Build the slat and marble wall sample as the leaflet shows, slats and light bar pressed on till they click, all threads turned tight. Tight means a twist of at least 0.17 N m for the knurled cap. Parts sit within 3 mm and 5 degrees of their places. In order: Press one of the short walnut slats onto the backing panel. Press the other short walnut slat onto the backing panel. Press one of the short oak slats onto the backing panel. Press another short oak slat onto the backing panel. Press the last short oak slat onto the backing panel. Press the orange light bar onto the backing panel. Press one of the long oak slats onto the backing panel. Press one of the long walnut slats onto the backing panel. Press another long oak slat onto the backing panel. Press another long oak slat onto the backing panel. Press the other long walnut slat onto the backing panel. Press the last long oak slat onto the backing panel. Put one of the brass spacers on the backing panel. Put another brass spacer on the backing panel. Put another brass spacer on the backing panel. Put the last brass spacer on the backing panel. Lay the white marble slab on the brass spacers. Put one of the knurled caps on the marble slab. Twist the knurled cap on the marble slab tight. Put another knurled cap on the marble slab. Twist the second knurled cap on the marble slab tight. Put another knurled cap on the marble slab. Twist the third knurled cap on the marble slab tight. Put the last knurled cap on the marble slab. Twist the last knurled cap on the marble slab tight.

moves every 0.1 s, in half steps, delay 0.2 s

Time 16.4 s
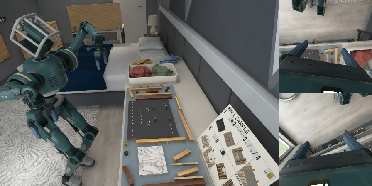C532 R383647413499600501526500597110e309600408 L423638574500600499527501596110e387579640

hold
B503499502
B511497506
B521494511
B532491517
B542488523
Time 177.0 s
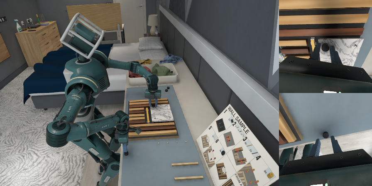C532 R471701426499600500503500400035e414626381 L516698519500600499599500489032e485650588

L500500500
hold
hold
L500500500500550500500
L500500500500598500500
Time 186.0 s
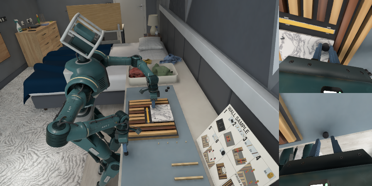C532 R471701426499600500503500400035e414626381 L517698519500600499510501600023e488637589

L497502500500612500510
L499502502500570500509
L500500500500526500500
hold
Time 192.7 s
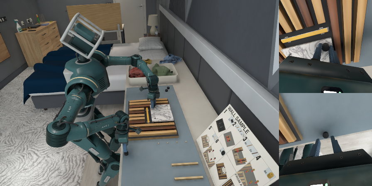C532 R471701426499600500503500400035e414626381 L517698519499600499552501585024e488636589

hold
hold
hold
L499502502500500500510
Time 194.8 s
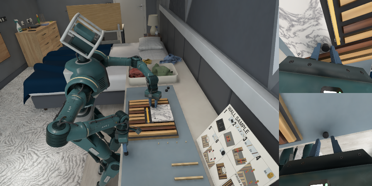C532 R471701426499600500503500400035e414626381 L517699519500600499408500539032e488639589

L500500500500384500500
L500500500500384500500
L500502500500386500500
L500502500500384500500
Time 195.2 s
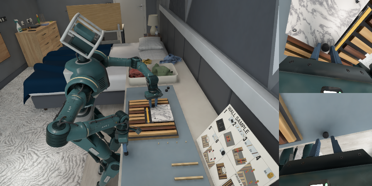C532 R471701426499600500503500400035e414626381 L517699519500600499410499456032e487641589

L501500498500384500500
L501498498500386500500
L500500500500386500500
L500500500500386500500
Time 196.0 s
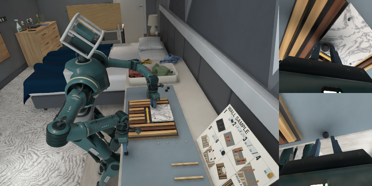C532 R471701426499600500503500400035e414626381 L517699519500600499550499413030e486646589

hold
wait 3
L500500497500546500500
L500500497500592500500
L500500497500612500500
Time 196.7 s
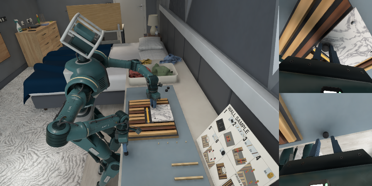C532 R471701426499600500503500400035e414626381 L517699519500600499555500416024e486646589

L498500499500614500500
L498500499500614500500
L498500499500612500500
L498500499500612500500
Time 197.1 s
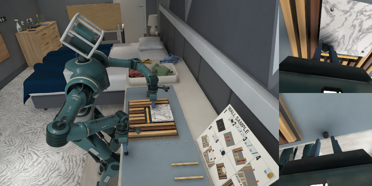C532 R471701426499600500503500400035e414626381 L517699519500600499485499401024e487644589

L500500500500612500500
L500500500500612500500
L500500500500612500500
L500500500500612500500
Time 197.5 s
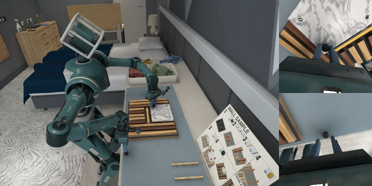C532 R471701426499600500503500400035e414626381 L517699519499600499417499444024e487642589

L500500500500612500500
L500500500500612500500
L500500500500612500500
L500500500498612499500
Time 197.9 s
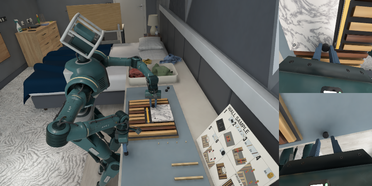C532 R471701426499600500503500400035e414626381 L517699519499600499403500523024e488640589

L500500500500612500500
L500500500500614500500
L500502500500614500500
L500502500500614500500
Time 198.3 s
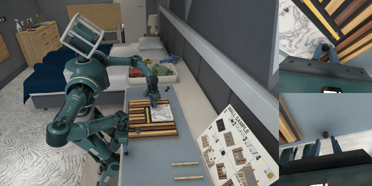C532 R471701426499600500503500400035e414626381 L516699519500600499450501587024e488638589

L500500500500606500500
L500500500500574500500
L501500498500540500500
L500500500500518500500
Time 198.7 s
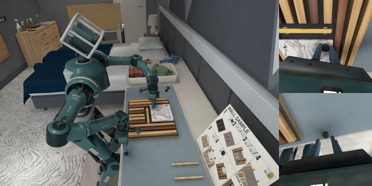C532 R471701426499600500503500400035e414626381 L516699519499600499528501596024e488637589

hold
hold
L500500500500502500510
L500500500500502500509
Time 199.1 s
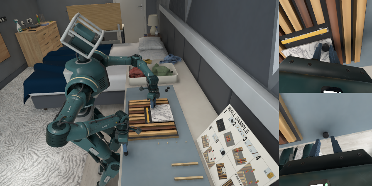C532 R471701426499600500503500400035e414626381 L517699519500600499544501590024e488637589

hold
hold
L500496500
L502476501500498500500
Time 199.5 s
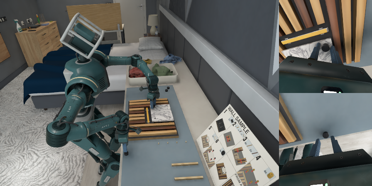C532 R471701426499600500503500400035e414626381 L517699519500600499545501589034e488637589

L505456507500494500500
L515454534500480500500
L527464563500462500500
L537476582500452500500
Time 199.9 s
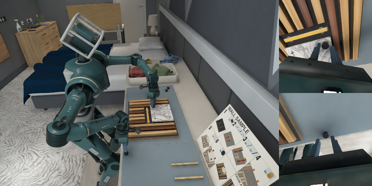C532 R471701426499600500503500400035e414626381 L517694520500600499543501590033e488634590

L540486585500448500503
L542494586500446500500
L542498586500448500500
L541500588500448500500
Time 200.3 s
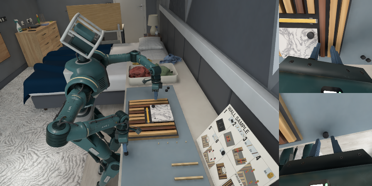C532 R471701426499600500503500400035e414626381 L524688535500600499513501599036e485631600

L539502586500448500500
L539506586500446500500
L539508586502446501500
L540510585502448501500
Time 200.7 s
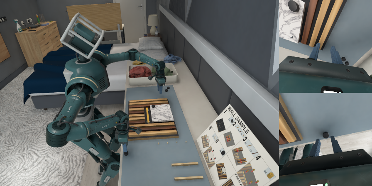C532 R471701426499600500503500400035e414626381 L533688554500600499474501596036e481631610

L542512586500448500500
L539516586501448498500
L538520585501450498500
L535526575501454498500
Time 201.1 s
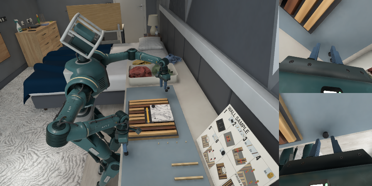C532 R471701426499600500503500400035e414626381 L541690572499600498438501579036e479632614

L532530564500460500500
L522534542500474500500
L513534525501486498500
L505522510501494498500
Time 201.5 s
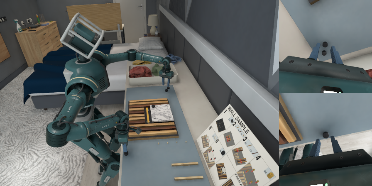C532 R471701426499600500503500400035e414626381 L549696589499600498415500553036e478635614

hold
hold
hold
L500500500
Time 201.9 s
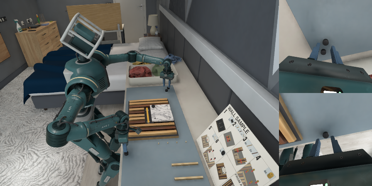C532 R471701426499600500503500400035e414626381 L551700592500600498412501547036e479637613

L500510500
L499528502
L499540502
L500540500
L500532500
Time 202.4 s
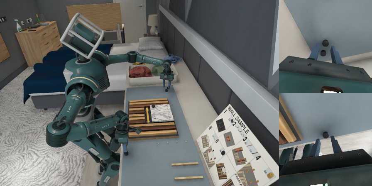C532 R471701426499600500503500400035e414626381 L550704592500600499412501547036e479638613

L500526500
L500518500
hold
L500500500500500500464
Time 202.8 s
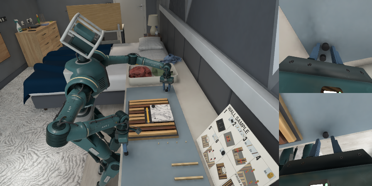C532 R471701426499600500503500400035e414626381 L551711592500600499412501547036e479641612

hold
hold
hold
hold
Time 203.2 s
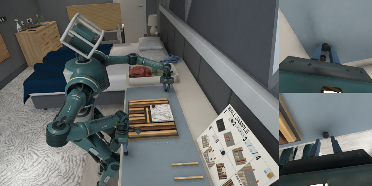C532 R471701426499600500503500400035e414626381 L551711592500600499412501547024e479642611

hold
L498486496500496500500
L496464489500490500500
L491446471500470500500
L483444443500444500500
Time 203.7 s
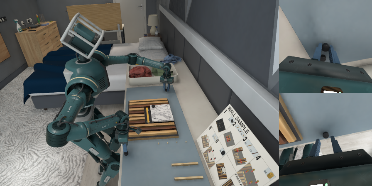C532 R471701426499600500503500400035e414626381 L550709591500600499411501545024e479641612

L477450422500426500500
L475460415500416500500
L474468414499412502500
L472476413499410502500
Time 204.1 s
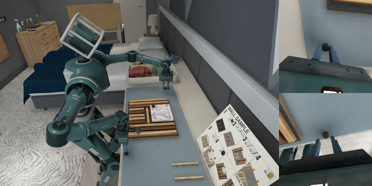C532 R471701426499600500503500400035e414626381 L546698579500600499400501504024e479637613

L472478410500410500500
L472480410500410500500
L472484410500410500500
L471488411500408500500
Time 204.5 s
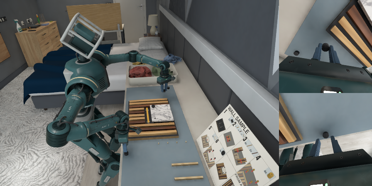C532 R471701426499600500503500400035e414626381 L541692560500600499419500442024e481635609

L472488410500410500500
L472490410497410500500
L474492411497410500500
L472494413500410500500e516492445
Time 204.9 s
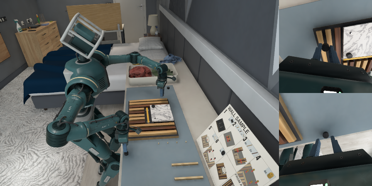C532 R471701426499600500503500400035e414626381 L534690541500600500472500404024e485635600

L474494411502410501500e514494438
L472494410500408500500
L472498410500408500500
L472500410500410500500
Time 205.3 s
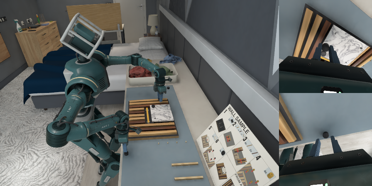C532 R471701426499600500503500400035e414626381 L528688522499600500537500407024e489634588

L472502410498410499500
L472506410498408499500
L474510417500414500500
L476514424499424502500
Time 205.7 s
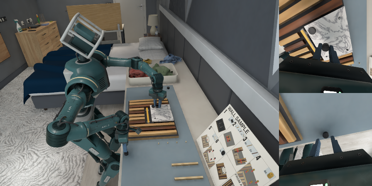C532 R471701426499600500503500400035e415626381 L522689502500600500587500451024e490635572

L481520442498440499500
L487528463498460499500
L494524482500478500500
L498512493
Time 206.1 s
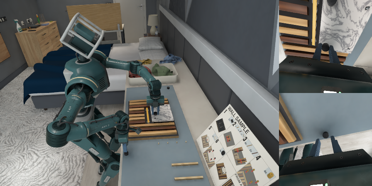C532 R471701426499600500503500400035e415626381 L518692488499600499600501499024e488637558

hold
hold
L502504501
L500508500
L500508500
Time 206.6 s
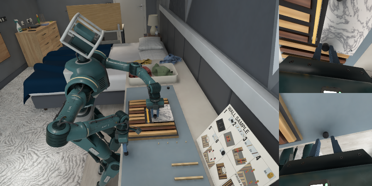C532 R471701426499600500503500400035e415626381 L517695486499600499600501506024e487639555

L500508500
L500510500
L500512500
hold
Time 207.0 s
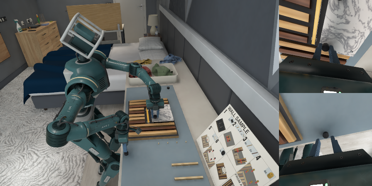C532 R471701426499600500503500400035e415626381 L517697486499600499600501506024e487640555

hold
L500504500500548500500
L500504500500598500500
L500504500500620500500
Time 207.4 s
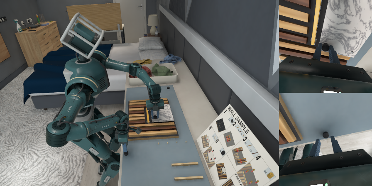C532 R471701426499600500503500400035e415626381 L517698486499600499600501506024e487640555

L500504500500620500500
L500504500500622500500
L500504500500622500500
L500504500500622500500
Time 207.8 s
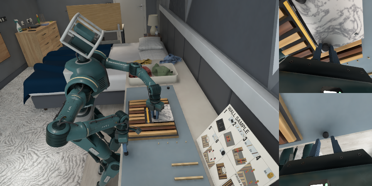C532 R471701426499600500503500400035e415626381 L517698486499600499575500434024e487639555

L500504500500622500500
L500504500500622500500
L500504500500620500500
L500504500500622500500
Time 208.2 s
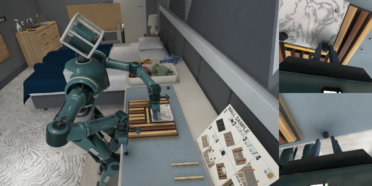C532 R471701426499600500503500400035e415626381 L517698486499600500495499400024e487638555

L500504500500622500500
L500504500500622500500
L500504500500622500500
L500504500500620500500
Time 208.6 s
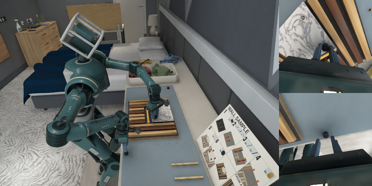C532 R471701426499600500503500400035e415626381 L517698486499600499420499440024e488637555

L500504500500620500500
L500502500500622500500
L500502500500622500500
L500502500500622500500
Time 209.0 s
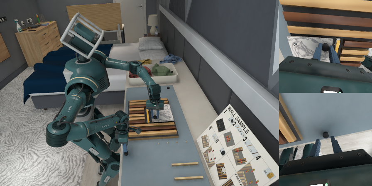C532 R471701426499600500503500400035e415626381 L517698486499600499403499524024e488636555

L500502500500622500500
L500502500500622500500
L500502500500622500500
L500502500500620500500
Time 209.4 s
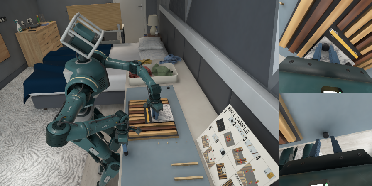C532 R471701426499600500503500400035e415626381 L517698486499600499457500590024e488635555

L500502500500618500500
L500502500500620500500
L500502500500612500510
L500502500500572500508
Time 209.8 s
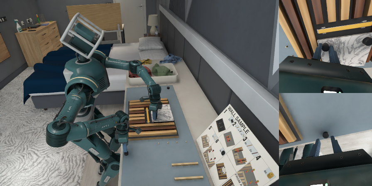C532 R471701426499600500503500400035e414626381 L517698486499600499544501590024e488635555

hold
hold
L500500500500500500500
hold
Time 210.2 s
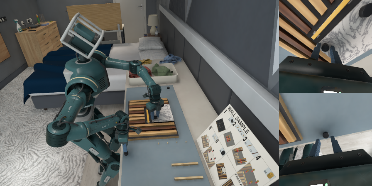C532 R471701426499600500503500400035e415626381 L517698486499600499584501555032e488635555

hold
L500500500500450500500
L500500500500400500500
L500500500500380500500
L500500500500380500500
L500500500500380500500
